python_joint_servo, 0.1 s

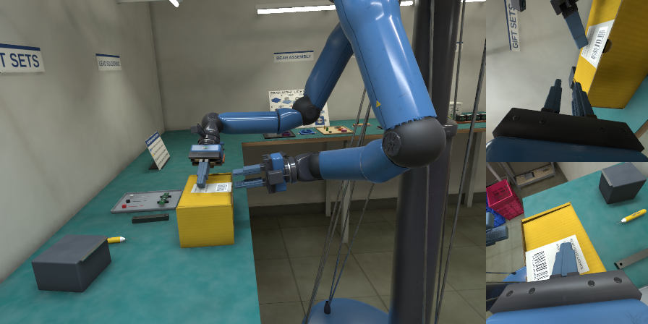R joints -29 22 71 48 -78 105, 477 193 133, -13 76 -64, 98 18 0, 0. L joints -51 -39 112 91 73 15, 346 227 165, 92 38 -9, -9 -4 -100, 24. Torso joints 753. Base. Camera 30 997 449, 35 -90 -28, -94 -35 -6
right.servo_j([-0.512, 0.385, 1.245, 0.835, -1.353, 1.835])
right.gripper.move(0.000)
left.servo_j([-0.887, -0.675, 1.963, 1.582, 1.269, 0.266])
left.gripper.move(0.024)
torso.move(0.753)
base.move(0.000, 0.000, 0.000)

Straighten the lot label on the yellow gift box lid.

right.servo_j([-0.517, 0.326, 1.328, 0.827, -1.369, 1.859])
left.servo_j([-0.760, -0.787, 2.090, 1.548, 1.147, 0.253])
left.gripper.move(0.042)
